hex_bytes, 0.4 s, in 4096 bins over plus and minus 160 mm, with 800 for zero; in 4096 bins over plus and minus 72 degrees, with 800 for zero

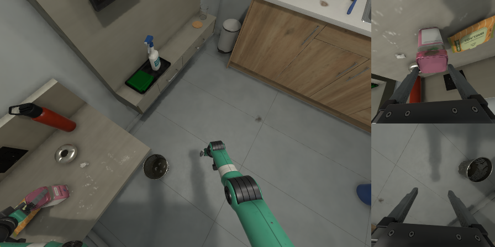R 142 848 115, 0 100 0, -100 0 2, 80. L -660 652 -97, -38 81 44, -81 -6 -58, 77. Base. Camera 1560, 0 93 36, 100 0 0

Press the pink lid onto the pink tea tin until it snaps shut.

8008008008008008000007FA82E85683583E7DF33A800800800
